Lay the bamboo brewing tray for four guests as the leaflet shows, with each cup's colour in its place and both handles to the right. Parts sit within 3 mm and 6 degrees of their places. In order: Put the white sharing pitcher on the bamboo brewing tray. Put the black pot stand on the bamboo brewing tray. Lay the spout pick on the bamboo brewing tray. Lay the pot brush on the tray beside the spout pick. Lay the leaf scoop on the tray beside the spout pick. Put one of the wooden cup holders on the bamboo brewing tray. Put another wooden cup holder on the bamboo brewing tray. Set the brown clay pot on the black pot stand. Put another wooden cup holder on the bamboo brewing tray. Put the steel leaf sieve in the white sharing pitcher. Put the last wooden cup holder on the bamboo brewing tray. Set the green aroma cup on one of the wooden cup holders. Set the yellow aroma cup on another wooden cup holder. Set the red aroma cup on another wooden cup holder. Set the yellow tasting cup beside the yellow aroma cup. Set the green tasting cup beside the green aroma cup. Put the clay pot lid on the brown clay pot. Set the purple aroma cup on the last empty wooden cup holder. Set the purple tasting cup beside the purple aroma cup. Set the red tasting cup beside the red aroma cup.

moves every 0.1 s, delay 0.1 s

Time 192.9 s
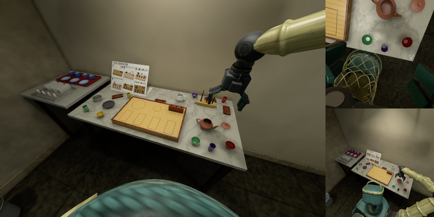C542 R570581344500600499593500463112e627476249

hold
B500500502
B500500508
B500500516
B500500524
R498500501 B500500532
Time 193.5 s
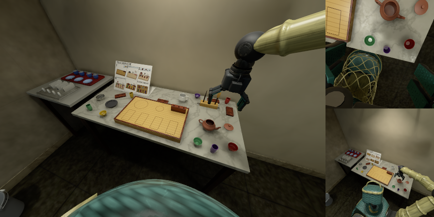C542 R570581344500600499593500463112e627476248

B500500539
B500500546
B500500552
B500500558
B500500564
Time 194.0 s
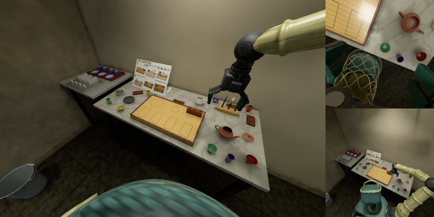C542 R570581345500600499593500463112e627476246

R499500501 B500500568
B500500572
B500500576
B500500579
R498500500 B500500581
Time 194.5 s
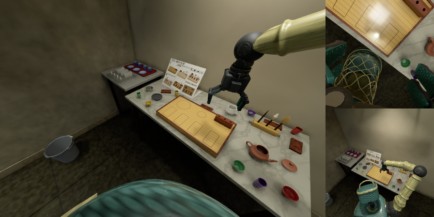C542 R570581345500600499593500463112e627476246

B500500582
B500500581
B500500581
R500499500 B500500579
B500500577
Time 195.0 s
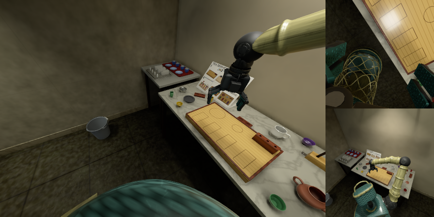C542 R570582345500600499593500463112e627476246

B500500575
B500500571
B500500566
R500500499 B500500562
B500500556
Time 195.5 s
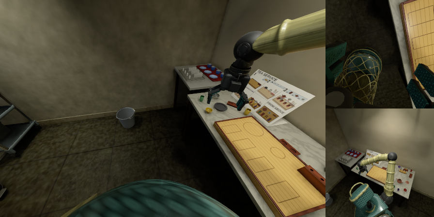C542 R570581345500600499593500463112e627476247

B500500550
B500500543
B500500536
R501499499 B500500528
B500500520
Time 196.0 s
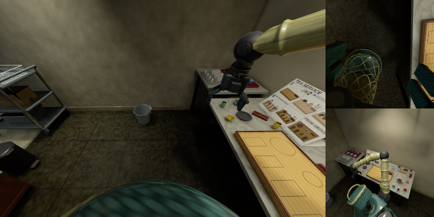C542 R570581345500600499593500463112e627476248

B500500513
R501500499 B501500506
B507500501
R500500500 B518500499
B530500499
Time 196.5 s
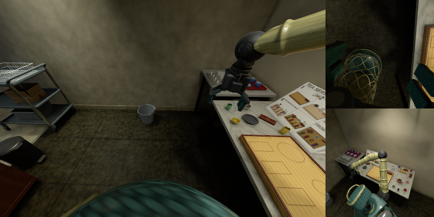C542 R571581345500600500593500463112e627476249

B542500500
B551500500
B557500500
B560500500
B561500500
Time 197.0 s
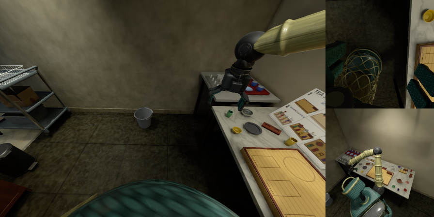C542 R570581344500600499593500463112e625476246

B559500500
B554500500
B546500501
B536500501
B524500500
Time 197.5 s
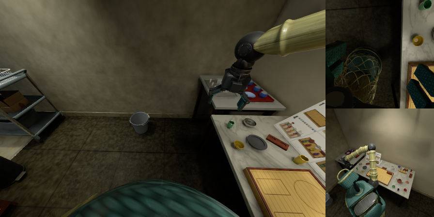C542 R570582344500600499593500463112e626476247

hold
B502500497
B500500490
B500500481
B499500472
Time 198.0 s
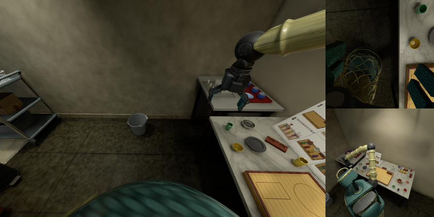C542 R570581344500600499593500463112e627476250

R501500499 B499500464
B499500458
B500500451
B500500444
R501500500 B500500438
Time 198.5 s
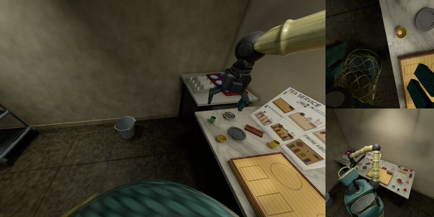C542 R571581344500600499593500463112e626476252

B500500433
B500500429
B500500425
B500500422
B500500421
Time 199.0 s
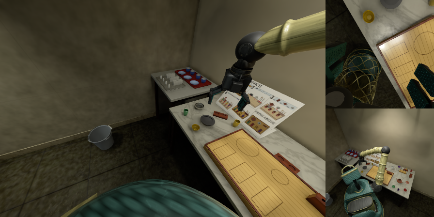C542 R571581344500600499593500463112e626476252

B500500419
B500500419
B500500420
B500500421
B500500423
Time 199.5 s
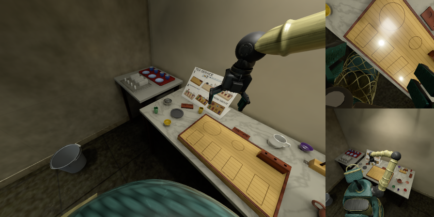C542 R571581344500600499593500463112e626476253

B500500426
B500500430
B500500435
B500500440
B500500446
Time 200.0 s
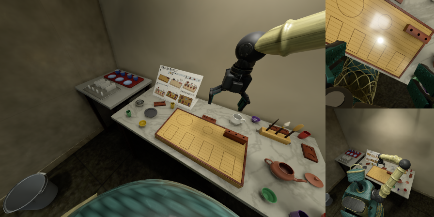C542 R571581344500600499593500463112e626476252

B500500453
B500500460
R498500501 B500500468
B500500476
B500500483
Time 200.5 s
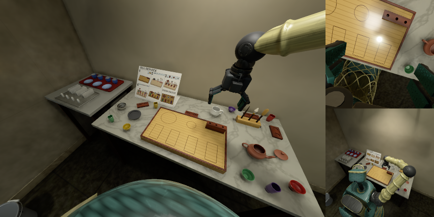C542 R570581344500600499593500463112e627476250

R499500501 B500500491
hold
hold
hold
hold
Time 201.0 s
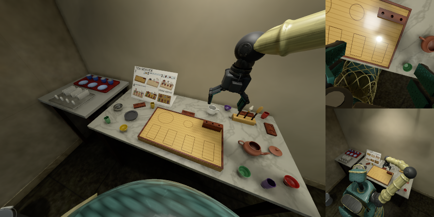C542 R570581344500600499593500463112e627476249

R500499500500500500480
R501496504500498500500
R503493509500496500500
R508499518500492500500
R512508528500487500500
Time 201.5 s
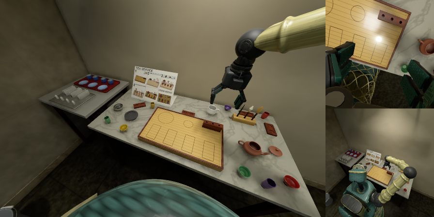C542 R572580347500600499595500467092e627476250

R516518537500483500500e512524532
R519525543500480500500e514530537
R520530545500478500500e512531539
R520532544501478500500e510532538
R520533543501479500500e509533535
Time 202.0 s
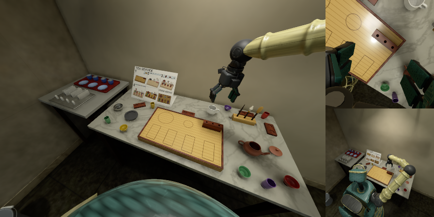C542 R581592369499600498600501503092e633489267

R519534543501479499500e507535535
R518536543501478499500
R518537542501478500500
R517538541502478500500
R517538539502478500500e502539530
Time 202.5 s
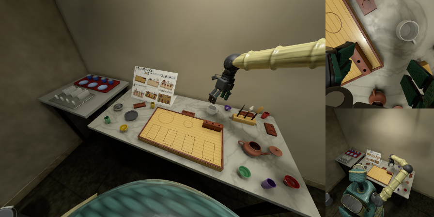C542 R592612393499600498590501543092e636509287

R517539539501479500500e500541529
R517539537501480500500e497540528
R513536531502483499500e496534523
R509530523502487499500e496526517
R506522514501492499500e498520511
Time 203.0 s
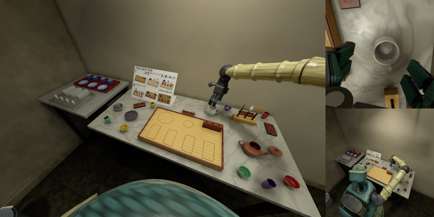C542 R600632411499600498568502573092e634530303

R503515507501496500500e500512506
R501508503
hold
hold
hold
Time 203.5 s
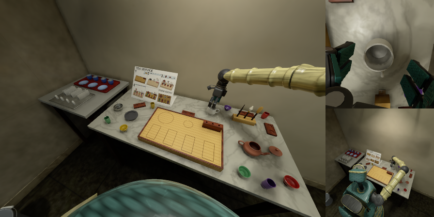C542 R601638415499600499564501577092e634537307

R499505499500499499500
R499511498500498499500
R499518498500498500500
R501523498500498500500
R501522498
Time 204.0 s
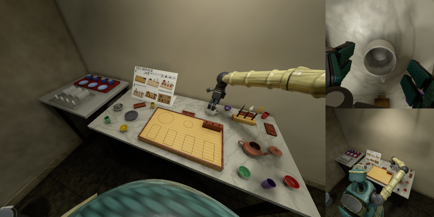C542 R601644414500600499562501578092e634538308

R500518500e502511502
R499514500
R499513500
R499512500
R499512500
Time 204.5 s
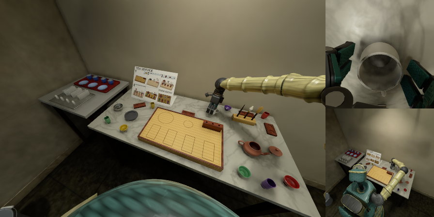C542 R601654414500600499562501579092e634544310

R500511500
R500509500
R500505500
hold
hold
